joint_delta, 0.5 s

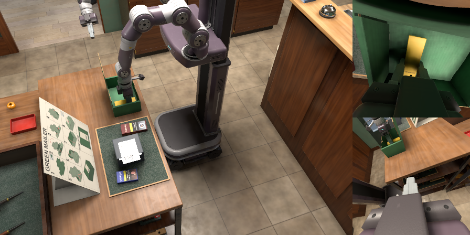R joints 31 75 -13 78 -132 -80 43, 509 -269 131, 5 83 -55, 98 -14 -12, 0. L joints 0 33 44 86 1 17 -2, 422 188 22, -1 0 -100, -2 -100 0, 34. Torso joints 794. Base. Camera 559 1323 1270, -21 -59 -78, -94 33 0

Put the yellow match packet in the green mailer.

R500500500501500500499500 L500477495514498514502512 B500500500
